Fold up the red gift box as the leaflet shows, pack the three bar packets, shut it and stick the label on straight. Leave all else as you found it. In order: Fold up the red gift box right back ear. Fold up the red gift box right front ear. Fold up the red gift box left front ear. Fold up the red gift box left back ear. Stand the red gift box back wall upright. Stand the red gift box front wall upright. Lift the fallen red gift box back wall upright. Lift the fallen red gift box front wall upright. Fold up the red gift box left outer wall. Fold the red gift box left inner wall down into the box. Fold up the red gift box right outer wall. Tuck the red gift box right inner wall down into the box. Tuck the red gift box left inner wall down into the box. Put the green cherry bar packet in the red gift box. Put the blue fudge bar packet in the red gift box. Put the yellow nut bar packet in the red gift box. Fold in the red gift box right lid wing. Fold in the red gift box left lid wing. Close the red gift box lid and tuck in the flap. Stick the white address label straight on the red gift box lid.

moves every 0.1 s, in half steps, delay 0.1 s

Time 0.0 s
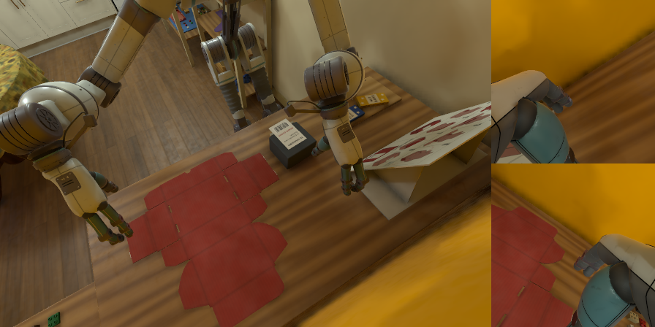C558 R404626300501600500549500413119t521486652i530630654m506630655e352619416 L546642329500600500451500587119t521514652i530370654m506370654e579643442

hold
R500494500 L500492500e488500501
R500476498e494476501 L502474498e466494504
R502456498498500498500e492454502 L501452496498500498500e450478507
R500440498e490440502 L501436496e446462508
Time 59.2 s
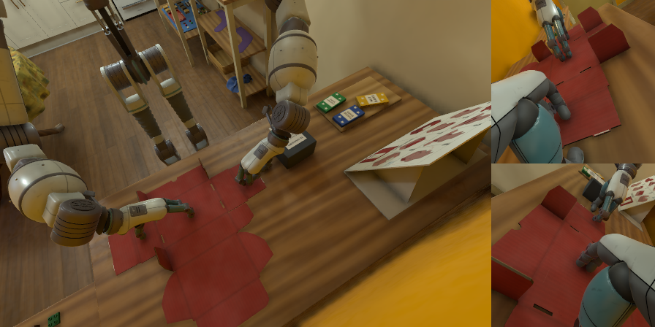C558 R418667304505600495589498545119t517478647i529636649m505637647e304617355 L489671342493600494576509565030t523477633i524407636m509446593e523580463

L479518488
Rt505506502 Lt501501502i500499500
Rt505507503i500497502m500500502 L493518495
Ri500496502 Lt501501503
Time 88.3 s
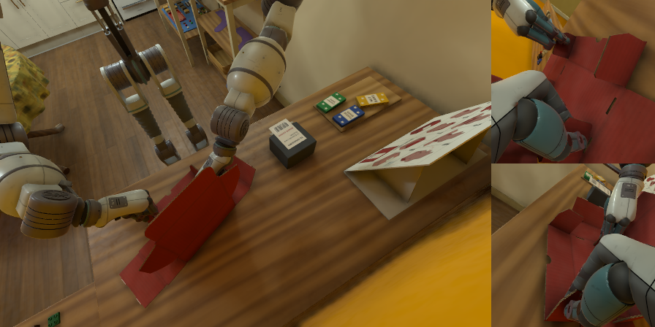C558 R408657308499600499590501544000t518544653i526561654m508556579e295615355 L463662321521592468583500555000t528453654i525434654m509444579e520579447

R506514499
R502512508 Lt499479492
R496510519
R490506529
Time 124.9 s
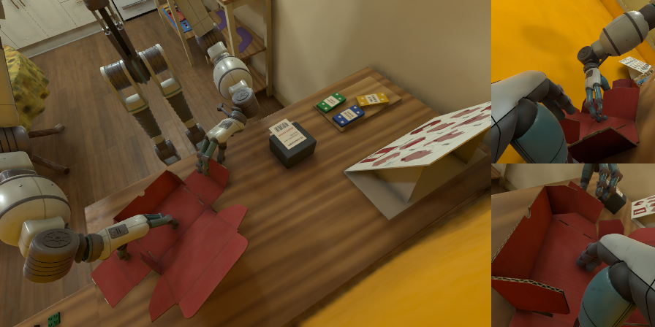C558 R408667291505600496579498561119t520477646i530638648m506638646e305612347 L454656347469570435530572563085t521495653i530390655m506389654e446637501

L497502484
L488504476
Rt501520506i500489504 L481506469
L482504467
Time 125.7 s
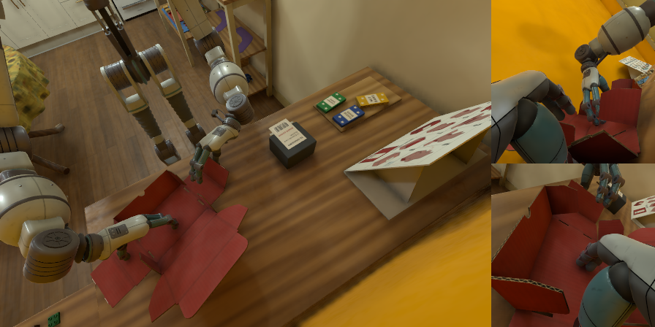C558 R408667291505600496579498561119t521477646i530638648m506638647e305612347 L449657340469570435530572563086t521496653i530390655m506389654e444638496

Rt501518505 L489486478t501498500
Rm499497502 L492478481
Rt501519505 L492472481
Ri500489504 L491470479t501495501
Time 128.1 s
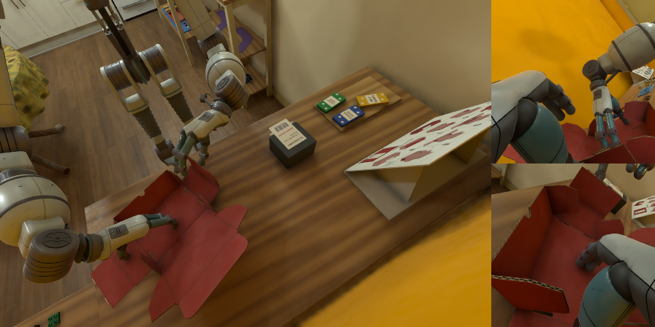C558 R408667291505600496579499561119t521477646i530638648m506639647e305612347 L446634337470572437532570564085t522495653i530390655m506389654e449638492

L498452480535502484500
L491466453540504477500e562486400
L498486437539504475500
L507506421537508471500
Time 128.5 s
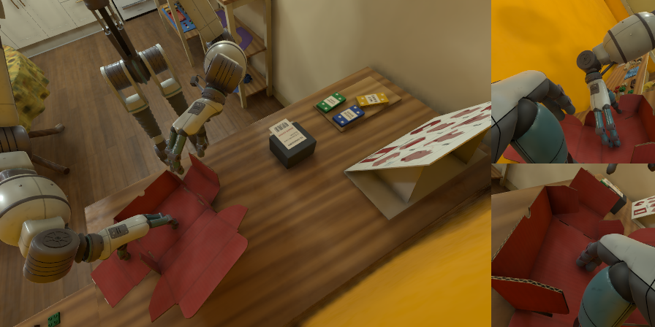C558 R408667291505600496579499561119t521477647i530637648m506638647e305612347 L446625334479587455540549577085t521495653i530390655m506389654e460635482

L520520414536514467500
Rt501519505i500489504 L527528410534516468500
L529528411532516468500e545448369
Ri500490503m499497502 L519520438520510479500
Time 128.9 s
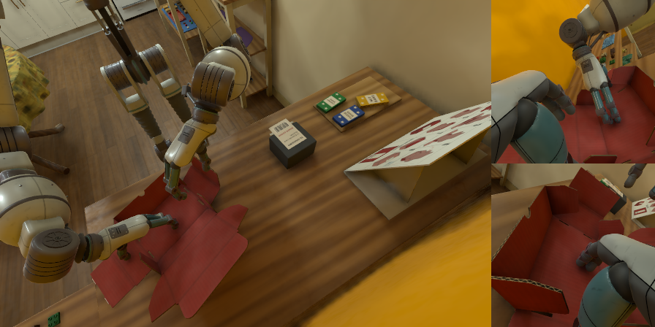C558 R408667291505600496579499561119t521478647i530637648m507638647e305612347 L451629319496598479555520581085t521495653i530390655m506389654e473627455

Rt500518505
Rt500517505i500491503m499498502 L503506495502500500500
Rm499497502
L503504493500500500500
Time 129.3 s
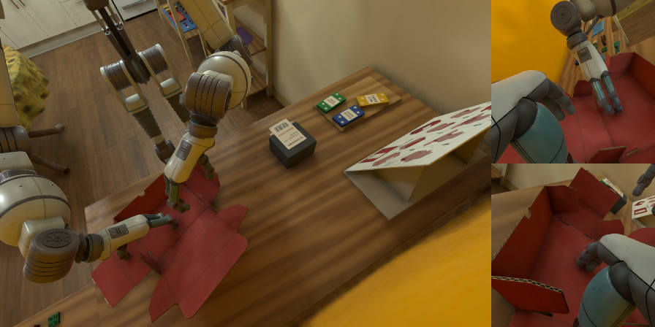C558 R408667291505600496579499561119t521478647i529637648m506638647e305612347 L452630315502599485559510580085t521495653i530390655m506389654e476623443

Li500499500m500501500
Lt500504501i498494501m500515496
Lt500510500i495488500m500537481
Lt500515500i493486499m501547459
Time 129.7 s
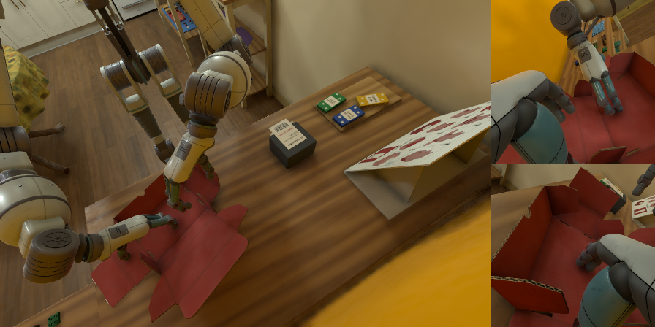C558 R408667291505600496579499561119t521478647i530637648m507638647e305612347 L452630315503599485559511580085t521498654i529385655m506399652e476623443

Lt500514498i494488497m503537448
Lm502518461
hold
Lm500502494
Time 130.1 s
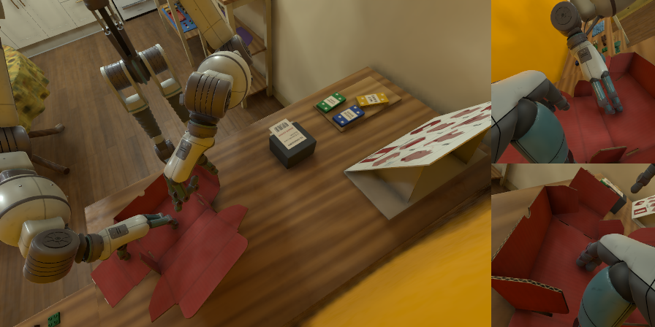C558 R408667291505600496579499561119t521478647i530637648m507638647e305612347 L452630315503599485559511580083t521513652i522375654m508445596e476623443

hold
Lm500500499
hold
hold
hold
hold
hold
hold
hold
hold
Rm499498502
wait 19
L503510493t500495501i499501500
L503512493t500490501i499504500
L503516495t500488501i500507500
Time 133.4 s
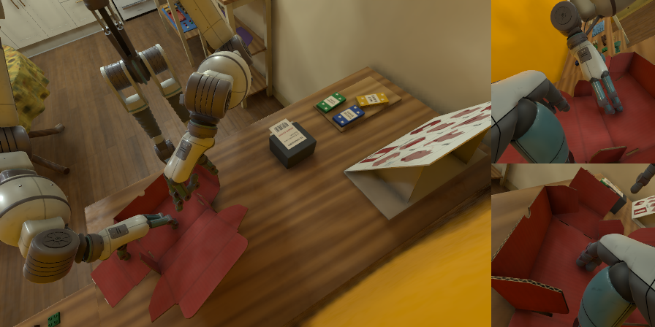C558 R408667291505600496579499561119t521478647i530637648m507638647e305612347 L452631315503599485559511580078t521511652i521378655m508446593e476623443

L503514495t500489501i500507499
L503516495t500489500
L503514493t500489500i500506499
L503516493t500489500i500508500
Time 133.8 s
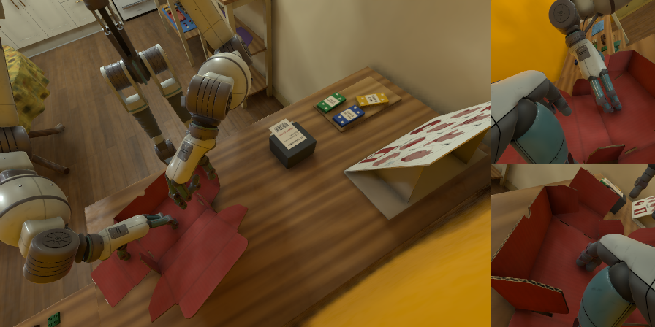C558 R408667291505600496579499561119t521478647i530637648m507638647e305612347 L453633315503599485559511580059t521496653i521388655m508446593e475623444

L503514493t500489500i500510500
L503514495t500489500i500510500
L505514495t500490500i500510500
L505516495t500491500i500511500
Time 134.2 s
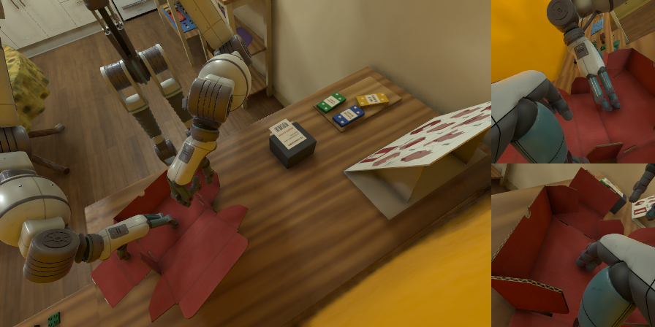C558 R408667291505600496579499561119t521478647i530637648m507638647e305612347 L453634315503599485559511580039t521482653i521400655m508446593e475623445

L503516493t500491500i501511500
L501514494t500502500i500501500
L503514493t501494499i501508499m500500498
L503514495t500501500i500502500m500500499
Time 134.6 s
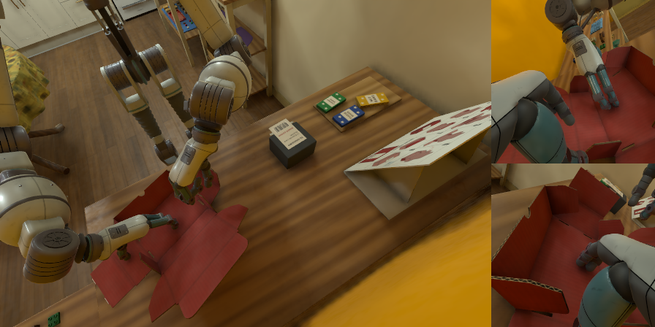C558 R408667291505600496579499561119t521478647i530637648m507638647e305612347 L453636315503599485559511580029t521476653i522409655m508446593e475624446

L503516495t500496500i500504500m500500501
L503516495t500501500i499500500m500500501
L503516495t501489498i502512498m500500499
L503514495t500499500i500501500m500500501
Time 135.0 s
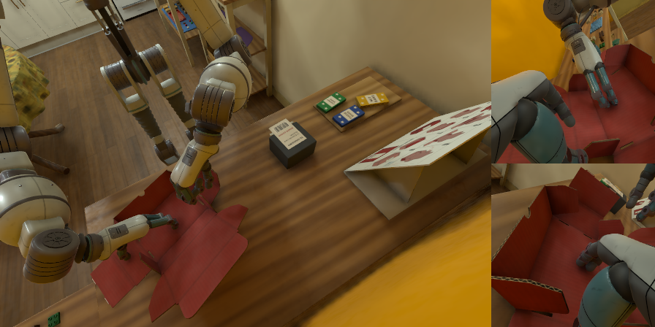C558 R408667291505600496579499561119t521478647i530637648m507638647e305612347 L453638315503599485559511580023t522473653i522413655m509446593e475624446

L503514493t500500501i500501500m500500501
L503516493t499502501i499495501m500500501
L503516493
L503516495
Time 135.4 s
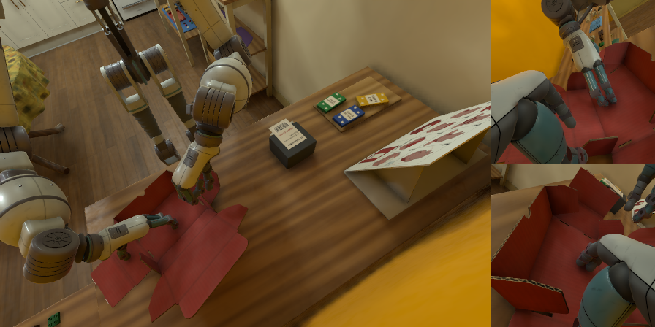C558 R408667291505600496579499561119t521478647i530637648m507638647e305612347 L453640315503599485559511580020t521471653i523415655m509446593e474624447

L503516495
L501526496
L501536494
L503542493
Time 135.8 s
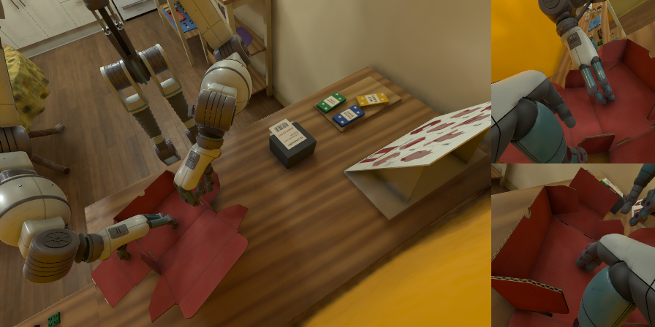C558 R408667291505600496579499561119t521478647i530637648m507638647e305612347 L453643315503599485559511580020t521470653i522414655m509446593e474625448

L503542493
L503542493
L501540494
L501528494
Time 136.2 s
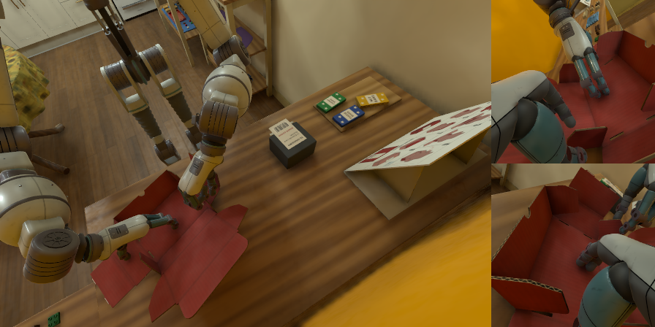C558 R408667291505600496579499561119t521478647i530637648m507638647e305612347 L453651315503599485559511580020t521470653i522414655m509446593e473626450

hold
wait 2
L503506495
hold
L501510496
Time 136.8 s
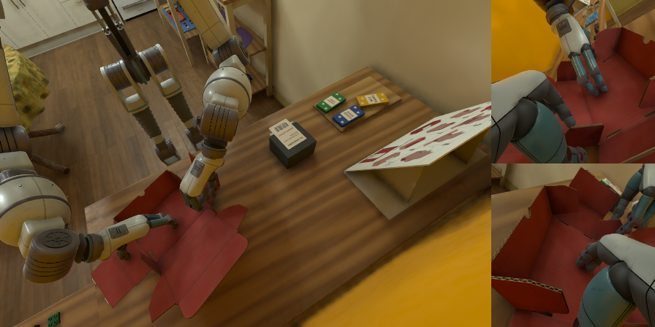C558 R408667291505600496579499561119t521478647i530637648m507638647e305612347 L453653315503599485559511580020t521470653i522414655m509446593e472626450

L501512496
L502514498
hold
L501508496
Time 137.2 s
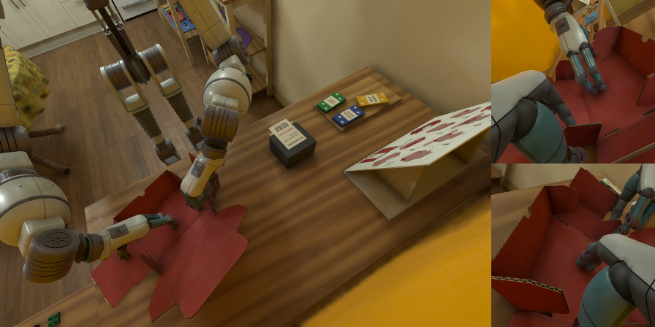C558 R408667291505600496579499561119t521478647i530637648m507638647e305612347 L453654316503599485559511580020t521470653i522414655m509446593e472627451

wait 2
Lt500499500i500501500
Lt500495500i500504500
Lt500494500i500505500
Li501505500
Lt500496500i501505500
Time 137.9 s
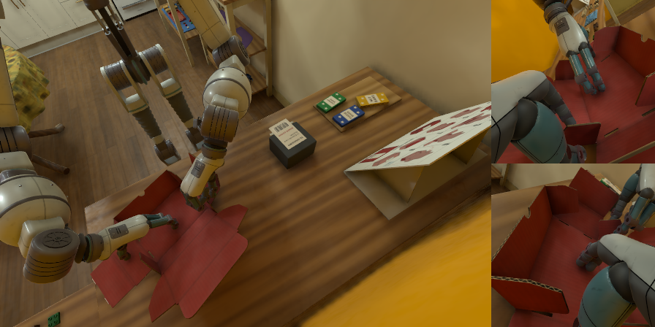C558 R408667291505600496579499561119t521478647i530637648m507638647e305612347 L453654316503599485559511580015t521466653i523417655m509446593e472627451

Lt500496500i501505500
Lt500496500i500505500
Lt500496500i500505500
Lt500496500i501505500
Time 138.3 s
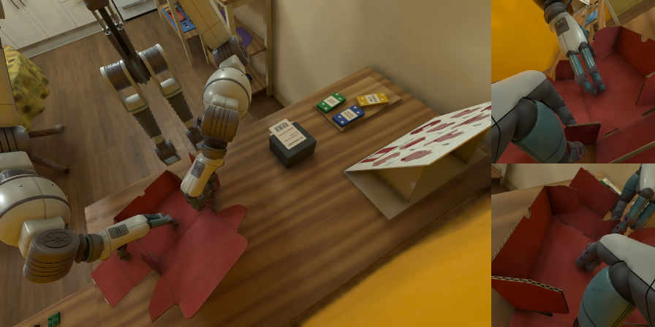C558 R408667291505600496579499561119t521478647i530637648m507638647e305612347 L453654316503599485559511580007t522461653i524423655m509446593e472627451

Lt500496500i501505500
Lt500496500i501505500
Lt499496500i500505500
Lt499496500i500505500
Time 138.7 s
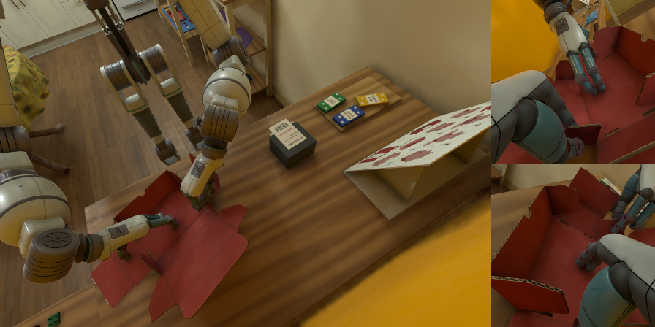C558 R408667291505600496579499561119t521478647i530637648m507638647e305612347 L453654316503599485559511580000t522457653i525429655m509446593e472627451

Lt500495500i500505500
Lt500495500
L490506500499498494500t501496498i501506498m500500499
L475506508497498486500t501489496i502513495m500500496e482514518
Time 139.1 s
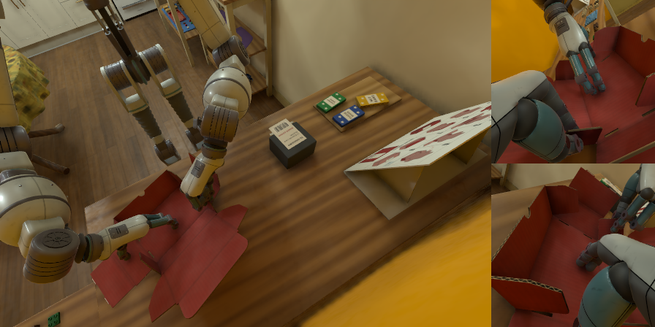C558 R408667291505600496579499561119t521478647i530637648m507638647e305612347 L453654316503599485559511580000t521453654i525433656m509446593e472627451

L461508517496498480500t502483493i503519492e475520526
L460512521495498477500t502482493m500500496
L464516522495500477500i503518493m500500496
L467518520495500479500m500500496
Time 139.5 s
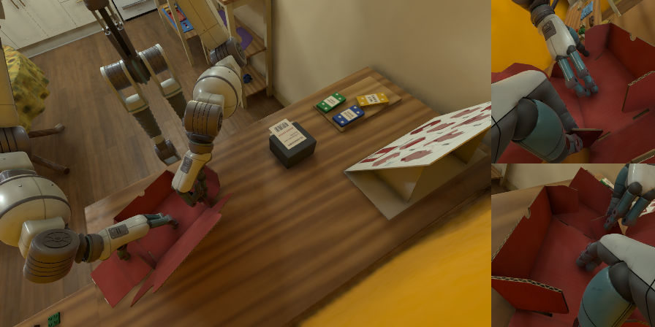C558 R408667291505600496579499561119t521478647i530637648m507638647e305612347 L447655319515597482558506581000t521452653i525435655m509446589e468630455

L471520517496500480500t503483494m500500496
L474522514497500484500t504483494m500500496
L483522508498500490500
L490524502501500496500m500500496
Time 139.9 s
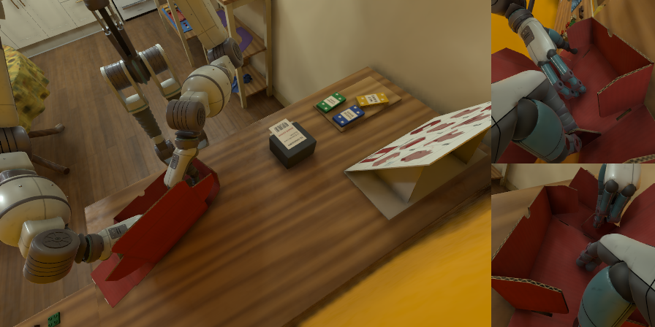C558 R408667291505600496579499561119t521478647i530637648m507638647e305612347 L443657323528593478559502581000t520452652i525434655m509446584e464632461

L496526499
L498532498
L500532498t506483494m500499498
hold
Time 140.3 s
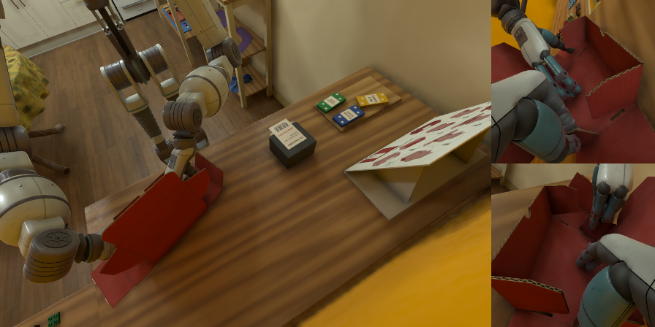C558 R408667291505600496579499561119t521478647i530637648m506638647e305612347 L442659324531592477559501581000t518452652i525435655m509446580e463633462

Rt501516504
hold
hold
hold
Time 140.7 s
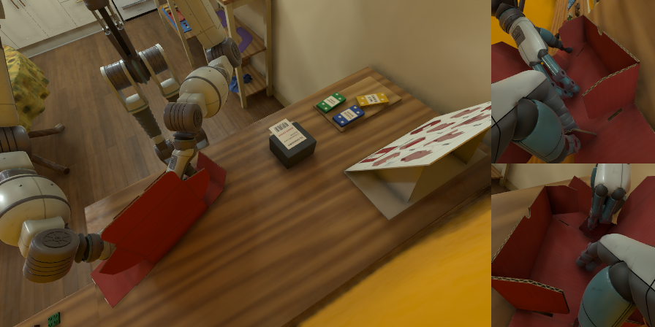C558 R408667291505600496579499561119t520478647i529638648m506639647e305612347 L441660324530592477559501581000t518452652i525435655m509445578e463633463

L501522494t509483494
R498546500 L500526492
R498526500t501511503i500494502m500499502 L500528490t505483494
R500502500t501503501i500499500m500501501 L498528490
R500472500t502496499i501504499m500503501
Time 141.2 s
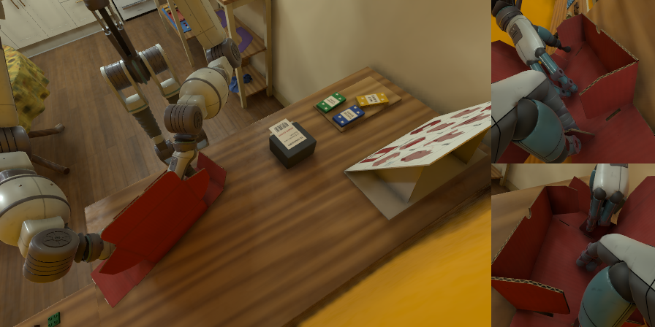C558 R408667292504600496579499561119t520480647i529637648m505639647e305612347 L441662324530593477559501581000t518454653i525437654m509445578e463633462

R502442500t501493497i501506497
R502412498i501504498
R500406502t500498499i500501499
R498404502
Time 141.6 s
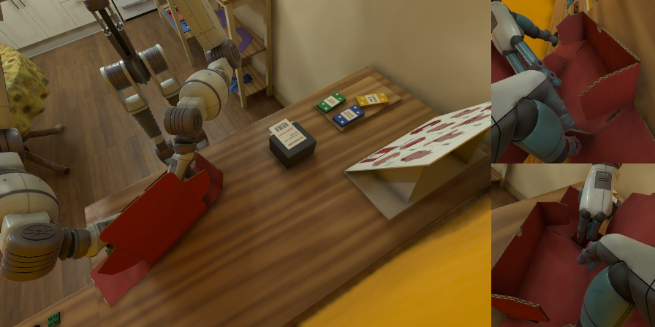C558 R408653291503600495579500561119t521475645i530641646m506642648e303610345 L441662323531592477559500581000t518454653i525438654m509445578e463634462

R498410500
R498448500
R500484500
hold
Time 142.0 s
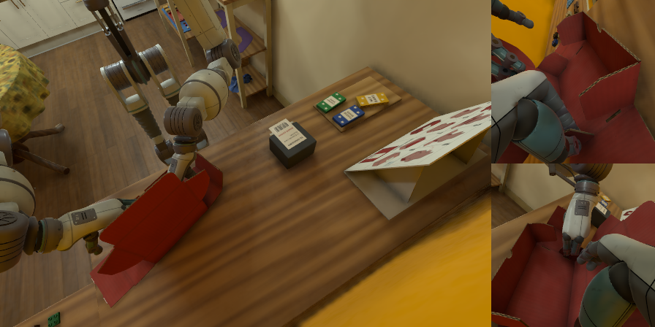C558 R408637291503600495579500561119t521475645i530641646m506642648e302605340 L441662323530592477559501581000t518454653i525438654m509445578e463633462

hold
hold
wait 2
R498512502
R498514500
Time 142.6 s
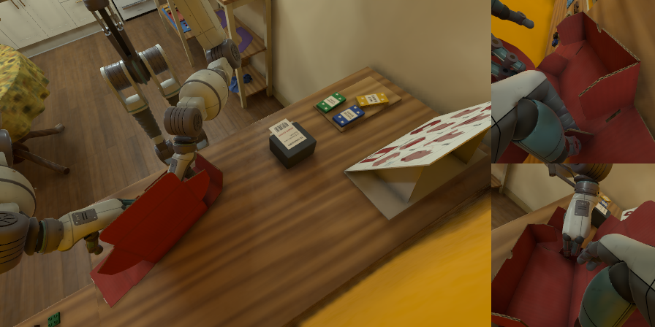C558 R408637291503600496579500561119t521475645i530641646m506642648e302605340 L441662323530593477559501581000t518454653i525438654m509445578e463633462

R498514500
hold
hold
hold
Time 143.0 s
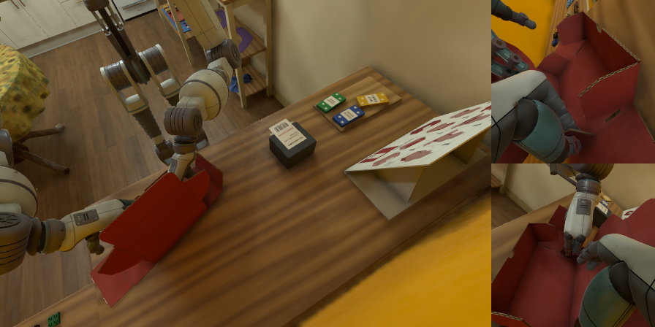C558 R407638291503600496579500561119t521475645i530641646m506642648e302605341 L441662323530593477559501581000t518454653i525438654m509445578e463633462

hold
Rt500501501i499498502m500492501
Rt500504503i496495504m500460498
Rt500509505i493491505m501431478
Rt500512506i493490505m502430456
Rt500508504m503456449
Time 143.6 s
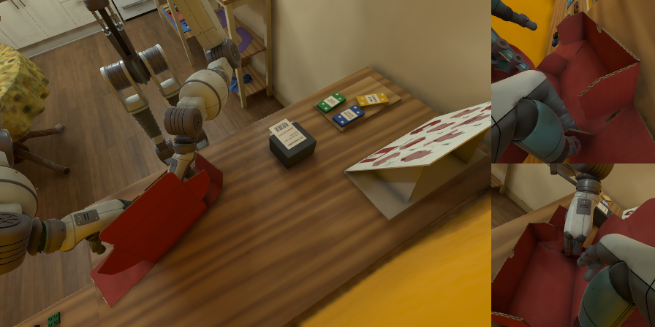C558 R407639291503600496579500561119t521478648i526637650m506598644e302605341 L441662323530593477559501581000t518454653i525438654m509445578e462633462

hold
hold
Rm500499497
R498502500502502500500t500502501i500498501
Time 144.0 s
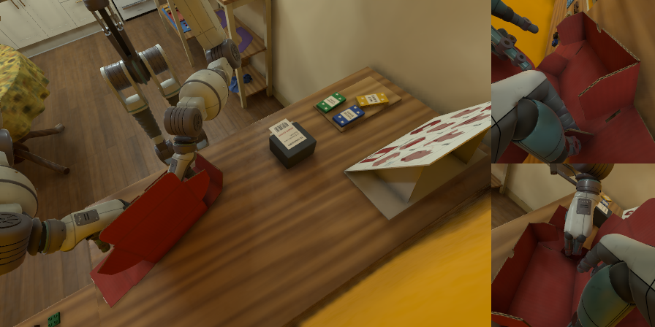C558 R407639291503600496579500561085t521486652i521628653m509554593e302605341 L441662323530593477559501581000t518454653i525438654m509445578e462633462

R486492503511512502500t500505501i500495501 L500518502
R474484504519524504500t500508501i500492501e486506511 L500520502
R466478504526530505500t500510501i500490501 L500522500
R464480506528530504500t500511500i500490500 L500526500
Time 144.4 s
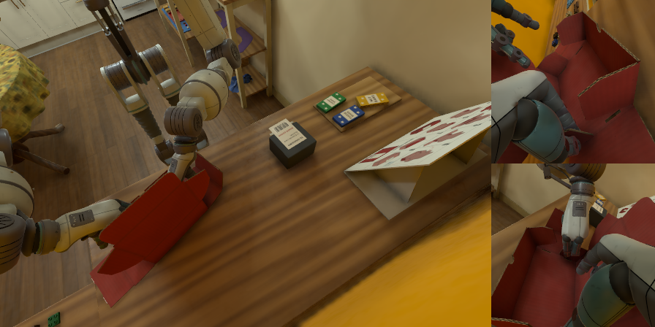C558 R405637292502600502584497555077t521490653i522622654m508554593e300605342 L441663323530593477559501581000t517454653i525438654m509445578e462633462

R464480504528530504500t500508500i500490500 L500528500
R464478504526532506500i500490500 L500528500
R464478504526532506500t500502499i500490500 L500526500
R464478506526530505500t500506500i500489500 L500526500
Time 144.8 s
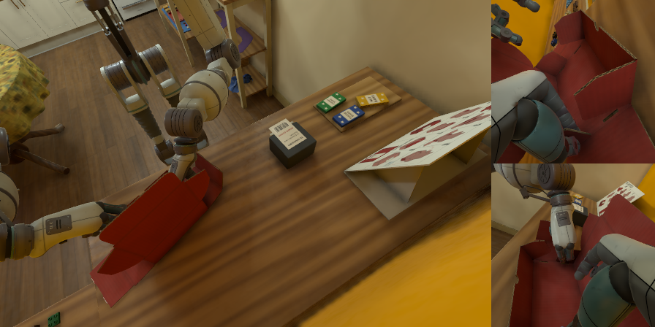C558 R397632294501598520594492534059t521502653i522609655m508554593e295606344 L441664323530593477559501581000t516454652i525438654m509445578e462633462

R464482504528530504500t500509500i500489500
R464482504528530504500t500511500i500489500
R466482504528532504500t500511500i500489500
R466482504528532504500t500511500i501489500
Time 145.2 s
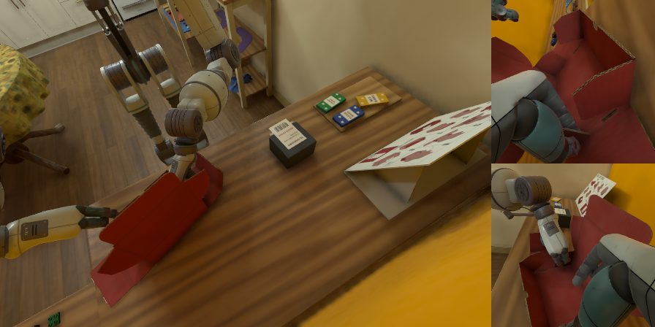C558 R390627297504593538599491512043t521511653i522595655m508554593e288606348 L441664323531592477559501581000t516454652i525438654m509444578e462633462

R468484505528530504500t500510500i501489500
R472488502527530502500t500510500i501489500
R476492503527530500500t500510500i501495500
R478494503527532500500t500511500i501495500
